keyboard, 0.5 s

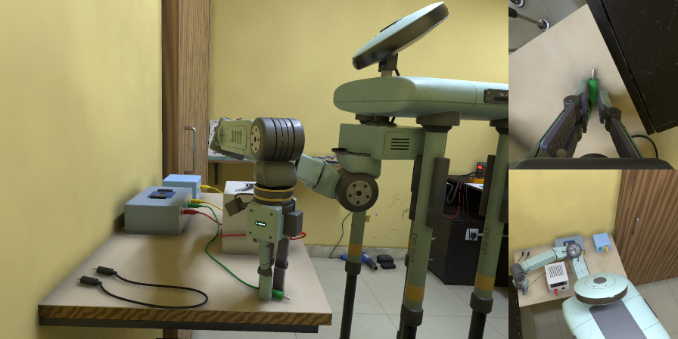R 37 289 527, 0 100 0, -46 0 -89, 11. Base. Camera 307, 1 17 99, 100 -4 0

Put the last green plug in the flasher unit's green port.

> a37 r49 w26 q15 x11
